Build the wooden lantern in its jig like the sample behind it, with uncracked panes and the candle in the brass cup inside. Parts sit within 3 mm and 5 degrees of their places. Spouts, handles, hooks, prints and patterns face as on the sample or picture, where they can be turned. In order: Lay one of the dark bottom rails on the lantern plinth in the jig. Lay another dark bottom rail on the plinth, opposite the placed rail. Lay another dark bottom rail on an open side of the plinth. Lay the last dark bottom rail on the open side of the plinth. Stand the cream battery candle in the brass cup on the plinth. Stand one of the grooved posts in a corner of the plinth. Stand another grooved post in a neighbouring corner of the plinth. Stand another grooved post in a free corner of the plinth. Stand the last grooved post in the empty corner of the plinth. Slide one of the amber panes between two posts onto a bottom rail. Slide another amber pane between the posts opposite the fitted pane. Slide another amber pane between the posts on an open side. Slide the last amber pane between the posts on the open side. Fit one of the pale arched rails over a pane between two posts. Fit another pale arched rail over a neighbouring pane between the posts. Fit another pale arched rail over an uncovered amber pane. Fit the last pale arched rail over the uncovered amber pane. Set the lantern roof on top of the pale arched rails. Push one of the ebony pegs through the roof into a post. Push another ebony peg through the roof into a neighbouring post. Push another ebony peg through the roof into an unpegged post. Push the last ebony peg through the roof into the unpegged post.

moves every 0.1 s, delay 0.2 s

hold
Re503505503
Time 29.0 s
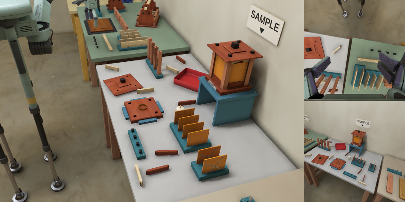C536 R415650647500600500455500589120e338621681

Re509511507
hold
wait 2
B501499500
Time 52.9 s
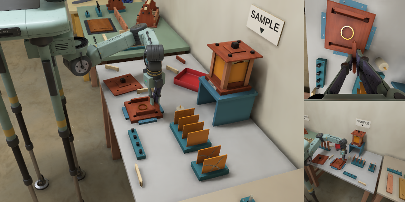C536 R505691518500600500590500544009e482645607

R500523509500505500500e496513509
R500522502
R500516501
R500508500500500500500
hold
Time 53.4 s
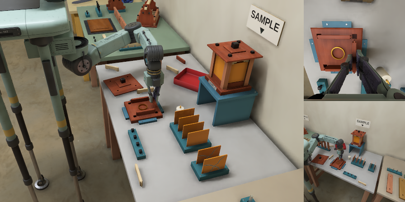C536 R505700527500600500595500530009e478650613

hold
hold
R501502500
R501505500
R501506500
R500504500
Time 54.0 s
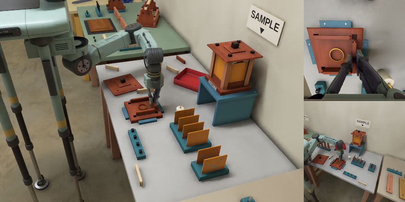C536 R505702527500600500595500530009e479651613

R500502500
hold
hold
R500500500500500500512
hold
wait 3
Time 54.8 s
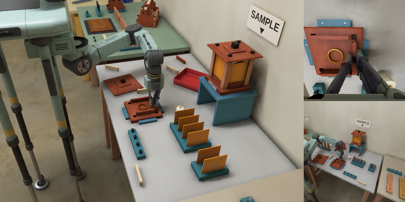C536 R505703527500600500595500530009e479652613

hold
hold
hold
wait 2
R500493502
R502483505500500500504
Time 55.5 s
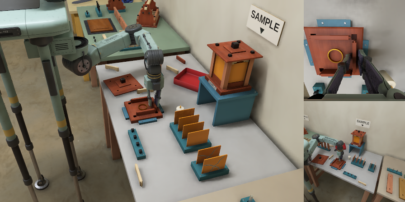C536 R505703527500600500595500530021e479652613

R506469516500499500500
R510459528500498500500e481477514
R515461542500497500500e469468521
R518469553500497500500e466478524
R520485558500497500500e469496525
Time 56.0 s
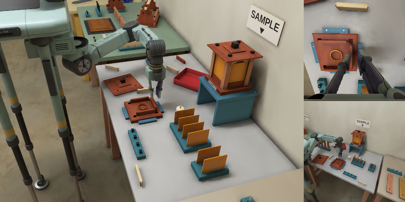C536 R508689535500600500595500532021e470642618

R521498559501497500500e472504523
R520506557501497500500e471495518
R521508557501497500500e473496516
R521509558501496500500e479504514
R521512559500496500500e484511512
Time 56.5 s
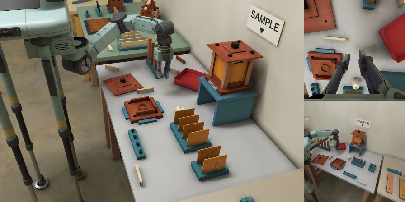C536 R519685567500600500593500538025e454640630

R521513558500497499500e487511510
R521513557501497499500e491510507
R521513558501497499500e495510505
R521513558501497500500e498510503
R521512558501496500500e501508501
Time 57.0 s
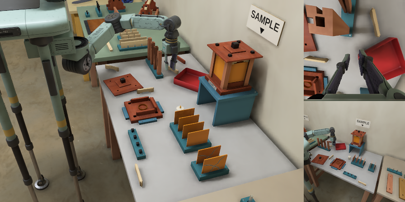C536 R530691598500600500590500543025e448646635

R521513557501496499500e506508499
R522513557501497499500e509509497
R522513557501497499500e515507494
R522511557501497499500e521504490
R520510554501497499500
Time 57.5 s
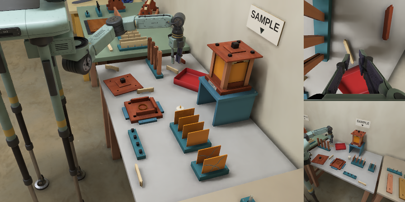C536 R540697630500600499587501549025e452651633

R517508545501497499500
R514506533
R510504520501499500500
R505503508
R503502501
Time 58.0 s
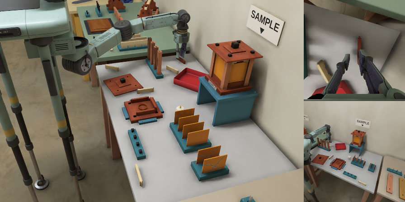C536 R549702655500600499585501553025e465653626

hold
hold
hold
R501507499
R501513499
